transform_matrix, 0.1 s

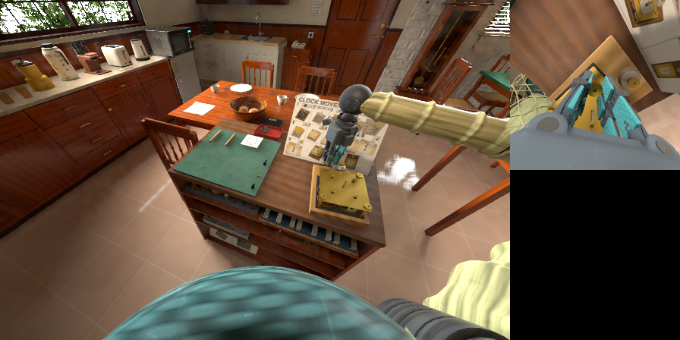R 600 -367 157, 0 0 -100, 12 -99 0, 19. Base. Camera 130 -11 607, 70 -8 -71, -11 -99 0
matrix: 0.993 0.117 -0.005 0.600 0.117 -0.993 0.004 -0.367 -0.004 -0.004 -1.000 0.157; gripper: 0.019
base: 0.000 0.000 0.000

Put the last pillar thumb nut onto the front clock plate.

matrix: 0.992 0.125 -0.004 0.599 0.125 -0.992 0.003 -0.366 -0.004 -0.004 -1.000 0.153; gripper: 0.012
